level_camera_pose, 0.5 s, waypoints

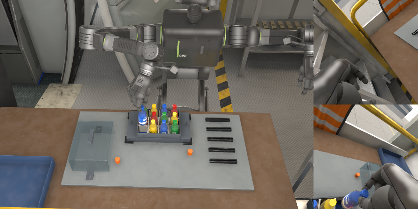R -57 893 826, -2 100 -5, -53 -5 -85, 2, tips 16 35 124, 16 60 125, 7 45 63, -10 43 55, -22 42 51. L 593 876 916, -1 100 -6, 4 6 100, 20, tips 15 -22 124, 15 -72 126, 7 -43 74, -10 -40 66, -21 -39 59. Base. Camera 1087, 0 73 69, 100 0 0
R486723457498600495447495415002t500500500i500500500m500500500r500500500l500500500 L648719479499600494504506600020t500500500i500500500m500500500r500500500l500500500 B500500500

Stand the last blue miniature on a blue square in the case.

R486731457498600495447495415000t501513496i502488496l501499500 L648719479500600494504506600020i501500499r500500499l499500500
